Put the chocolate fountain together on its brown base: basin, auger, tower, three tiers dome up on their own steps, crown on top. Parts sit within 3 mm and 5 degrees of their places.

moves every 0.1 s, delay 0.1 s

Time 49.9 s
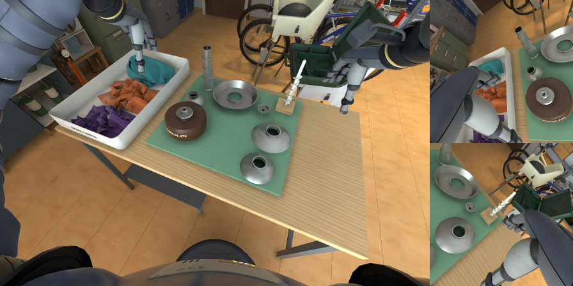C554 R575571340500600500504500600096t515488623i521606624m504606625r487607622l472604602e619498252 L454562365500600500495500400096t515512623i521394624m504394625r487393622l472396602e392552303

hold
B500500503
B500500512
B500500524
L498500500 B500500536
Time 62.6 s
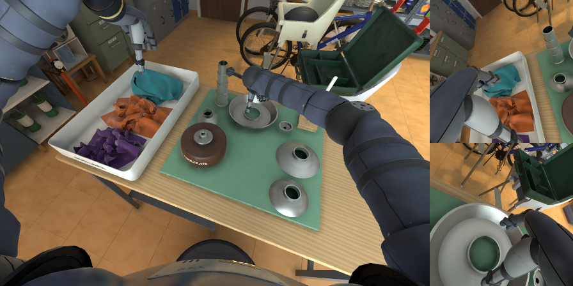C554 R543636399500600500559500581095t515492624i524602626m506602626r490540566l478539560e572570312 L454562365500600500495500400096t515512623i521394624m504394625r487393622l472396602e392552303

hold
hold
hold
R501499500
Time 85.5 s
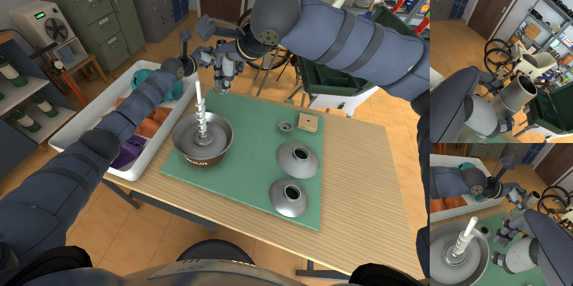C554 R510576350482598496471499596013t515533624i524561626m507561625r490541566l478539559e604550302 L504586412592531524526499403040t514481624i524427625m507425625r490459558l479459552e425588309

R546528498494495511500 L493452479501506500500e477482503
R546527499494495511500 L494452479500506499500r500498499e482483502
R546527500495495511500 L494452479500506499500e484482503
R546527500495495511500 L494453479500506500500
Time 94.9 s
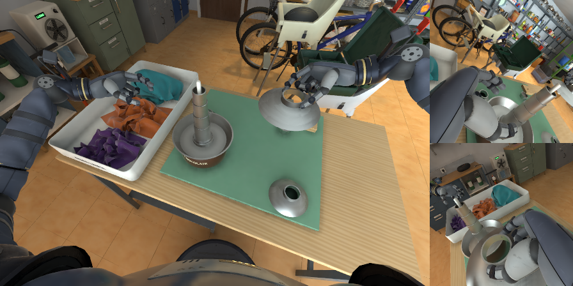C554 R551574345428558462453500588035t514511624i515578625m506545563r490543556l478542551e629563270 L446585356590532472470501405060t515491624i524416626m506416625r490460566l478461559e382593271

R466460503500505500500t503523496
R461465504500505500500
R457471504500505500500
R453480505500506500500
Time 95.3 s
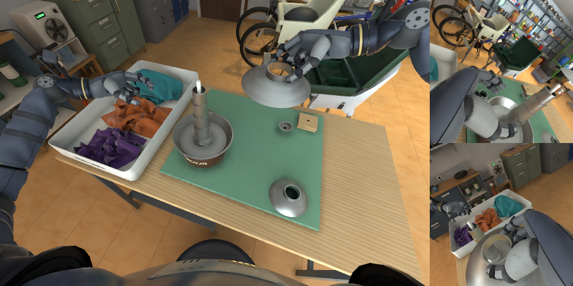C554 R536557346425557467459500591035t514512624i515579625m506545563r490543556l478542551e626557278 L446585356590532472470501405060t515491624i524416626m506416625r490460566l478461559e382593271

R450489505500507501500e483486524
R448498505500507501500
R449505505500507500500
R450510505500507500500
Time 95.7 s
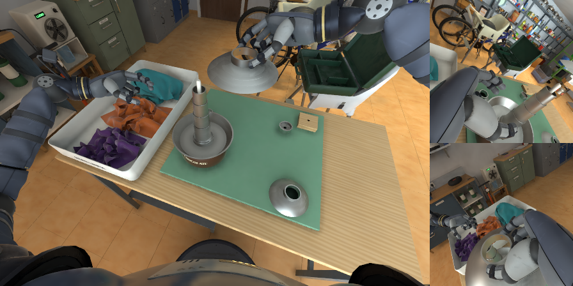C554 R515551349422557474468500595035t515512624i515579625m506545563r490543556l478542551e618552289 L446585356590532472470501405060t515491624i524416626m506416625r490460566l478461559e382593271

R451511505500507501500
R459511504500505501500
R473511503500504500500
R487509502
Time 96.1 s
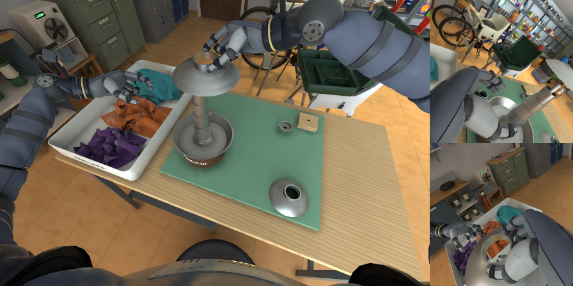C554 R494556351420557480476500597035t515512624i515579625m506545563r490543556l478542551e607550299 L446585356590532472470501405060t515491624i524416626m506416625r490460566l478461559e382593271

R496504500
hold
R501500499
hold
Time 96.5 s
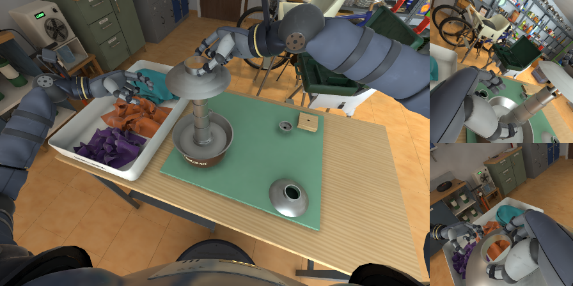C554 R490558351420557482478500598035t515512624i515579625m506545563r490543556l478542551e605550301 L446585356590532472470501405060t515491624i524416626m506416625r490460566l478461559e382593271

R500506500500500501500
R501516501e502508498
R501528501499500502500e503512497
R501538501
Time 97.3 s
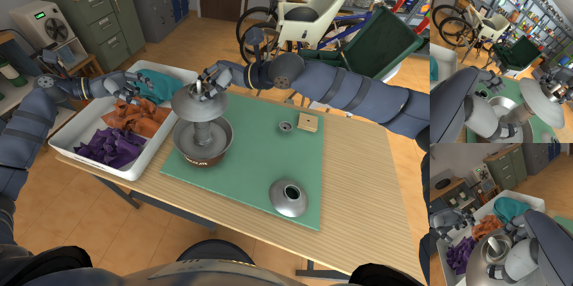C554 R490583352419555481478500598035t515512624i515579625m506545563r490543556l478542551e606565298 L446585356590532472470501405060t515491624i524416626m506416625r490460566l478461559e382593271

R500536499e498515497
R500527500e499513497
R500524500e498512498
R500526500e498513497
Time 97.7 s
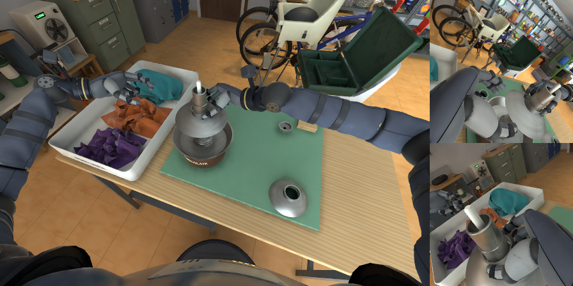C554 R490597352418555482478500598035t515512624i515579625m506545563r490543556l478542551e605571297 L446585356590532472470501405060t515491624i524416626m506416625r490460566l478461559e382593271

R501526500e498512497
R500522499e497511498
R500514500e498507499
R500506500e499503499
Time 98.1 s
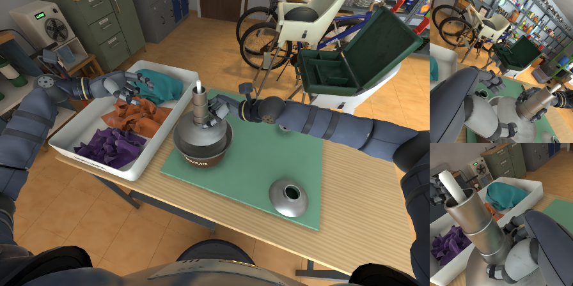C554 R490608352419555481478500598035t515512624i515579625m506545563r490543556l478542551e604575296 L446585356590532472470501405060t515491624i524416626m506416625r490460566l478461559e382593271

Re499501500
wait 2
R500500500t501512499i500488499
Rt499500500i500499500
Rt500498500i500501500
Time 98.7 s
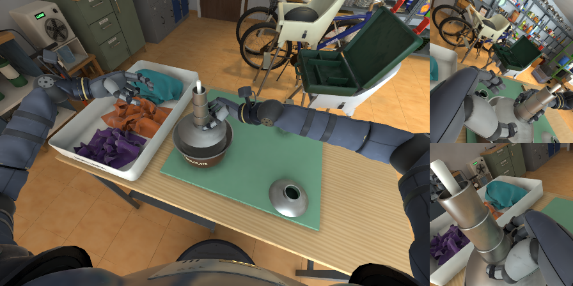C554 R490609352419555482478500598037t515510624i515580625m506545563r490543556l478542551e604576296 L446585356590532472470501405060t515491624i524416626m506416625r490460566l478461559e382593271

Rt500497500i500502500
Rt500497500i500503500
Rt500493500i500508500m500499503r500499502l500499501
Ri500509500m500499506r500497503l500499504
Rt500496500m500500507r500499505l500499503
Rm500500506r500499503l501499505
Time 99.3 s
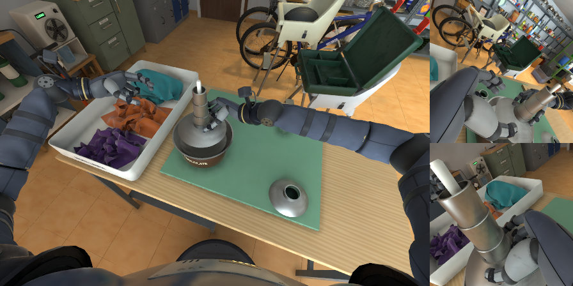C554 R490609352419555482478500598047t515504624i515588626m506544566r490542558l478541553e604576296 L446585356590532472470501405060t515491624i524416626m506416625r490460566l478461559e382593271

Rm500500505r500500502l501499504
R505497501t500501500m500500504r500501504l501499504
R514491503r500501504
R522485504
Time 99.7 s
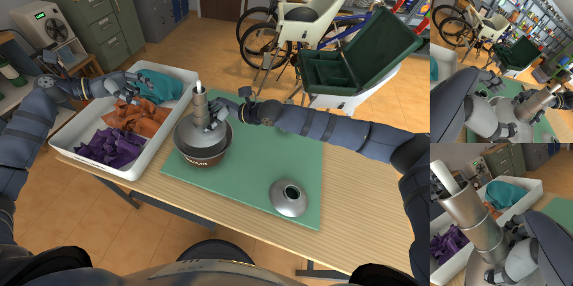C554 R492608352419555482478500598049t515503624i515590625m506544573r490541563l479539558e606573296 L446585356590532472470501405060t515491624i524416626m506416625r490460566l478461559e382593271

R527483504r500500502l500500501
R530487500500498500500r500499501
R532496493500496499500
R534506486500493499500r500499501
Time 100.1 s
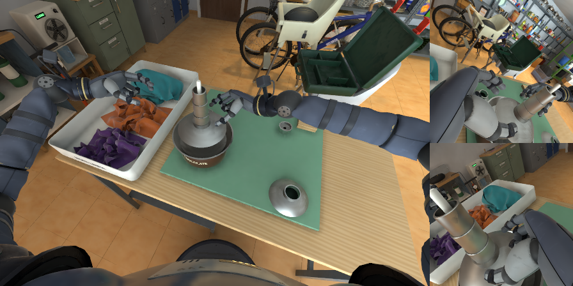C554 R504602353419555480477500597049t515503624i515590625m506544574r490541565l478539560e614567291 L446585356590532472470501405060t515491624i524416626m506416625r490460566l478461559e382593271

R538512479500491500500
R542515475501489500500
R543516474501489500500
R542516475500489500500
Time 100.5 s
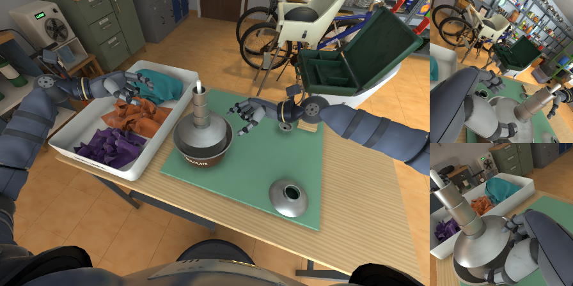C554 R521608343423556470464500593049t515503624i515590625m506544574r490540566l478539560e623574276 L446585356590532472470501405060t515491624i524416626m506416625r490460566l478461559e382593271

R541516475500488500500e514503473
R542516475501488500500
R542516476501489500500
R542517475500489499500
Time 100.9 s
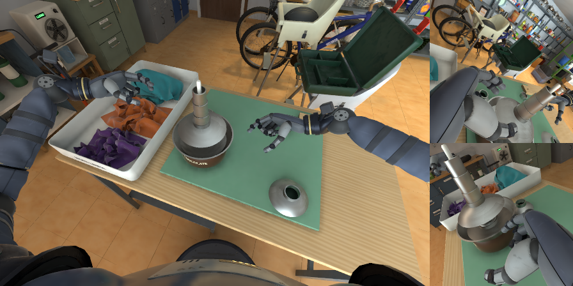C554 R540615332429556458449499586049t515503624i515590625m506544574r490540566l478539560e629575264 L446585356590532472470501405060t515491624i524416626m506416625r490460566l478461559e382593271

R542516475500489499500
R542516475500489500500
R541516475500488500500
R539518475500489499500
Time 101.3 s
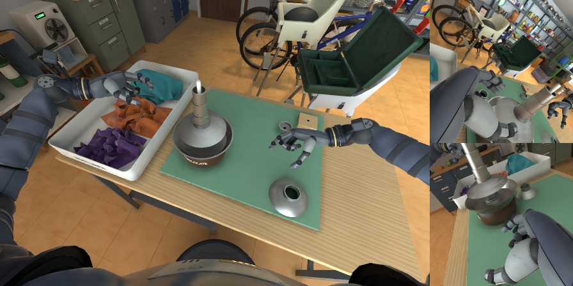C554 R558622321437557448436499577049t515503624i515590625m506544574r490540566l478539560e632574257 L446585356590532472470501405060t515491624i524416626m506416625r490460566l478461559e382593271

R533519476500491499500e503497494
R522519479500493500500e502498495
R509518484500495500500
R501514490
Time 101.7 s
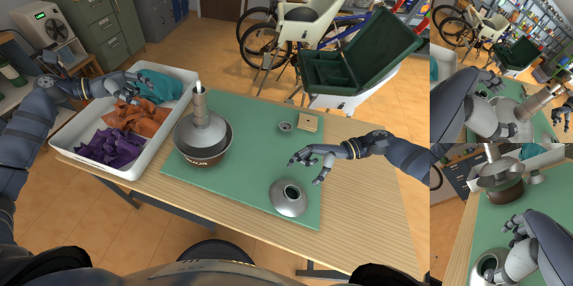C554 R571630311444557440427499568049t515503624i515590625m506544574r490540566l478539560e633573254 L446585356590532472470501405060t515491624i524416626m506416625r490460566l478461559e382593271

R498506496
R499501499
hold
R500500500
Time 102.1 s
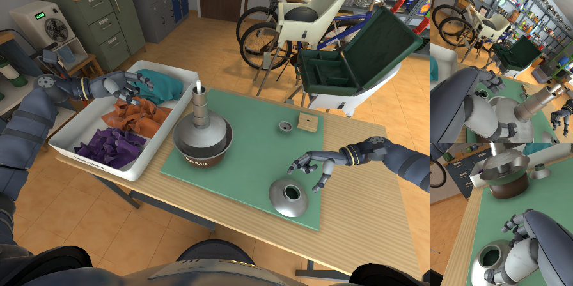C554 R571632309445557440426499567049t515503624i515590625m506544574r490540566l478539560e633574254 L446585356590532472470501405060t515491624i524416626m506416625r490460566l478461559e382593271

R498504498t500503500i500498500
R494511494t501510500i501491500m500500499r500500498l501500499
R491516491t500503500i500497500m500500501r500499500l501500500
R490518490t501512500i501489500m500500498r500500498l500500498
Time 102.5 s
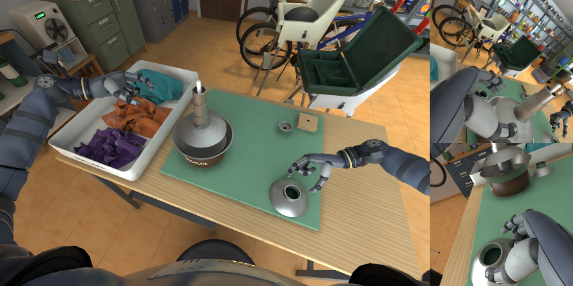C554 R569636307445557440426500567040t515509624i516584625m506544573r490540565l479539559e632575253 L446585356590532472470501405060t515491624i524416626m506416625r490460566l478461559e382593271

R491517490t500497500i499503500m500500501r500500501l500500501
R492515491
R495510494l500500501
R498505497
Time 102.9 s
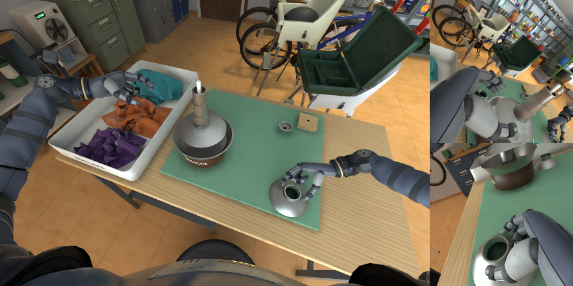C554 R565643303445557440426500567043t515508624i515587626m506544574r490540566l479539560e632578253 L446585356590532472470501405060t515491624i524416626m506416625r490460566l478461559e382593271

hold
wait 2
Rt500506500i500496500
hold
Ri500496500
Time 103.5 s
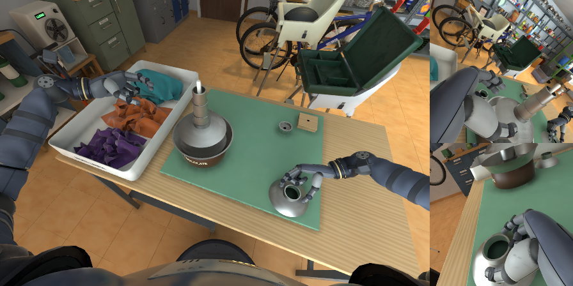C554 R565643303445557440426500567040t515509624i515585626m506544574r490540566l478539560e632578253 L446585356590532472470501405060t515491624i524416626m506416625r490460566l478461559e382593271

Rt500504500i500496500
Rt500503500i500495500
Rt500503500i500495500
Rt500503500i500495500
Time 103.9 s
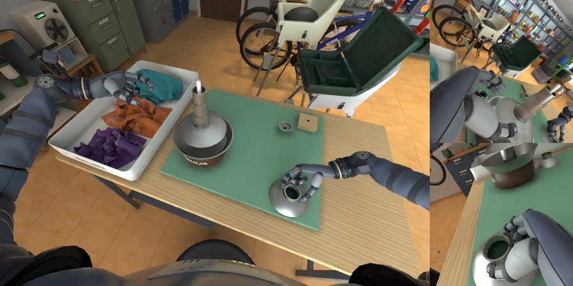C554 R565643303445557440426500567034t515514624i515581626m506544574r490540566l478539560e632578253 L446585356590532472470501405060t515491624i524416626m506416625r490460566l478461559e382593271

Rt501500500i500499500
Rt500508499i501491499m500500498r500500499l501500499
Rt501517497i502484497m500500497r500500497l501500497
Rt501522496i502479496m500500497
Rm500500497r500500497l501500497
R499493500t501523496i502478496m500500497r500500497l501500497
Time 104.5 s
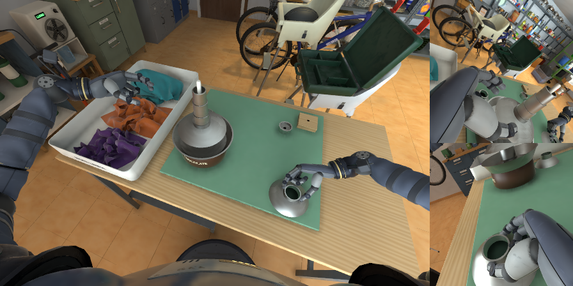C554 R565643303445557440426500567030t515516624i515577625m506544572r490540564l479539557e632578253 L446585356590532472470501405060t515491624i524416626m506416625r490460566l478461559e382593271

R499482500m500500497
R497470503m500500497r500500497l500500498
R492459505m500500497r500500497l500500498
R487453509
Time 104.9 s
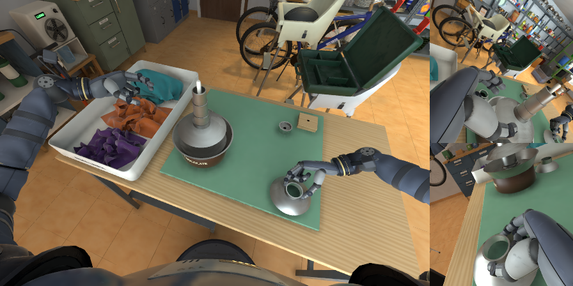C554 R564634304445558440426500567029t514516624i514578625m506544568r490540560l479539554e634573251 L446585356590532472470501405060t515491624i524416626m506416625r490460566l478461559e382593271

R483452512m500500497r500501498l500501498e503486505
R480453513499499500500e501489509
R479453513e499492512
R479454513500499500500m500501498r499501499l500501499
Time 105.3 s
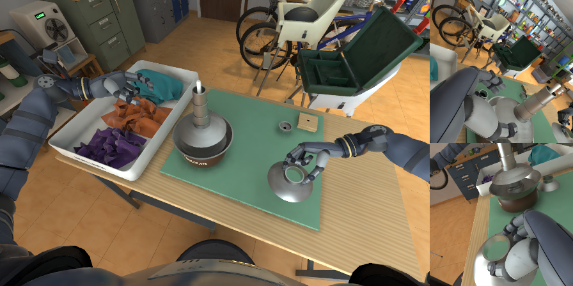C554 R558615308445558439426500567029t514516624i514578625m506544565r491541558l479540552e634569253 L446585356590532472470501405060t515491624i524416626m506416625r490460566l478461559e382593271

R480454513
R480453513
R480454513500499501500r500501499l500501499
R480454513
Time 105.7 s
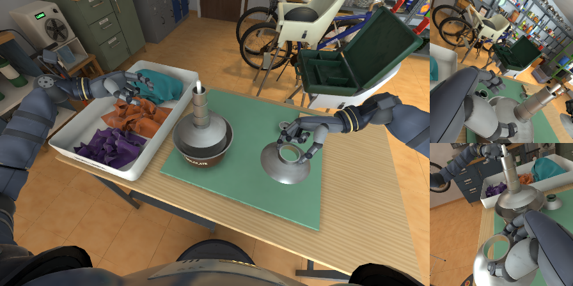C554 R548593314446558439425500566030t514516624i514578625m506545563r490541557l478541551e632567262 L446585356590532472470501405060t515491624i524416626m506416625r490460566l478461559e382593271

R479454514e492493524
R479454514e490489527
R478455515500499500500
R475457516
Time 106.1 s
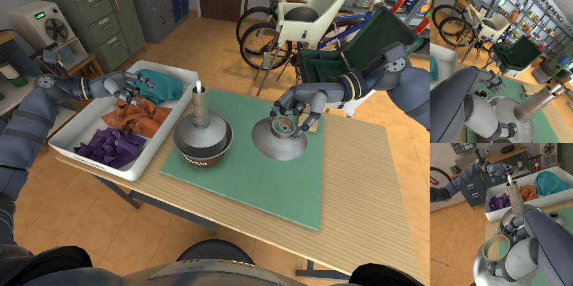C554 R539573320447558438424500565030t514516624i514578625m506545563r490542556l478542551e628563274 L446585356590532472470501405060t515491624i524416626m506416625r490460566l478461559e382593271

R472460518500499500500
R469464521
R465470523500499501500
R461479525e468488536
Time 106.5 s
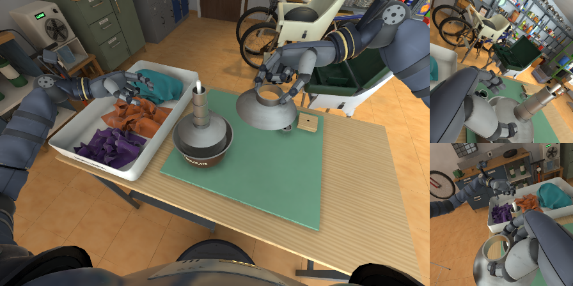C554 R526556329448558437423500564030t514516624i514578625m506545563r490542556l478542551e616558290 L446585356590532472470501405060t515491624i524416626m506416625r490460566l478461559e382593271

R458489527500499500500e465489534
R457498528500499500500e462492532
R457506528500499500500
R458510527501499501500
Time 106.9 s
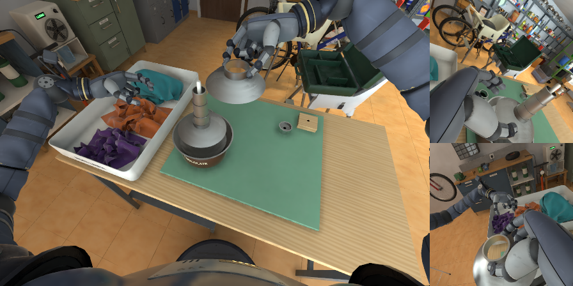C554 R508552341449557436422500562030t514516624i514578625m506545563r490542556l478542551e600555304 L446586356590532472470501405060t515491624i524416626m506416625r490460566l478461559e382593271

R460511526501499501500
R467512522
R478512515500500500500
R489510508
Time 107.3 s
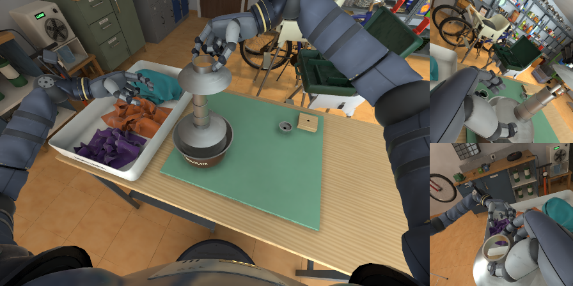C554 R492557351450557435421500561030t514516624i514578625m506545563r490542556l478542551e585556311 L446586356590532472470501405060t515491624i524416626m506416625r490460566l478461559e382593271

hold
hold
hold
R500500500
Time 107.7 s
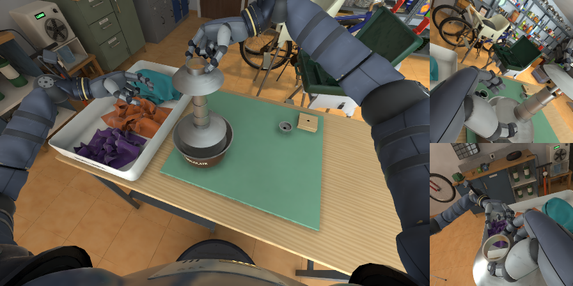C554 R490559352450557435421499561030t514516624i514578625m506545563r490542556l478542551e583557312 L446585356590532472470501405060t515491624i524416626m506416625r490460566l478461559e382593271

R500506500
R500515501499500501500
R500526501e501514498
R500536501e502516497
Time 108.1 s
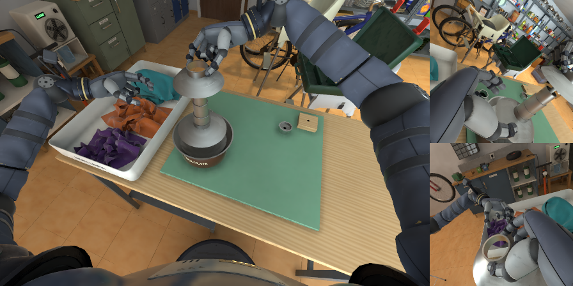C554 R490563353449556435421499561030t514516624i514578625m506545563r490542556l478542551e584560311 L446585356590532472470501405060t515491624i524416626m506416625r490460566l478461559e382593271

R501541500
R500540500
R500534500
R500526499
